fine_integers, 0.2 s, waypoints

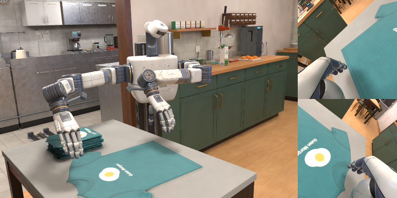R 706 -489 903, 0 0 -100, 94 33 0, 96, tips 15 -12 123, 21 106 124, 4 106 125, -13 107 122, -28 104 102. L 585 -132 901, -1 -1 -100, -94 -33 2, 96, tips 15 12 123, 21 -106 124, 4 -106 125, -13 -107 122, -28 -104 102. Base. Camera 1698 -448 1313, -94 24 -24, 25 97 -4
70645,-48942,90278,-18154,-25607,1,9600,1505,-1208,12306,2109,10568,12423,396,10636,12531,-1254,10675,12161,-2816,10441,10220,58537,-13217,90087,25499,-18099,-119,9600,1503,1198,12309,2111,-10566,12424,398,-10619,12530,-1255,-10691,12154,-2814,-10437,10222,0,0,0

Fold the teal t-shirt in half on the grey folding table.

70617,-48938,90256,-18154,-25607,-6,9600,1492,-1200,12307,2112,10562,12425,393,10631,12533,-1256,10665,12164,-2816,10434,10224,58264,-13864,90234,25681,-18077,-52,9600,1501,1197,12309,2112,-10564,12424,398,-10618,12530,-1256,-10691,12154,-2815,-10436,10223,-1,2,2
